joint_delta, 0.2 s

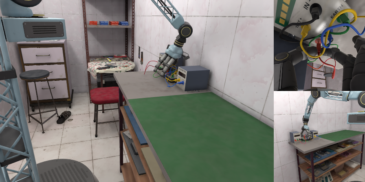R joints -1 70 -25 71 -132 -62 -50, 835 -88 913, -8 33 -94, -99 -16 3, 5, tips 0 -17 157, 30 95 176, 0 12 159, -30 94 176. Torso joints 692. Camera -100 -922 1242, 58 72 -37, 78 -62 2

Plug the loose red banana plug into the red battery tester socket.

R500503500498500500500495t500513493i500500500m500479487r500500500
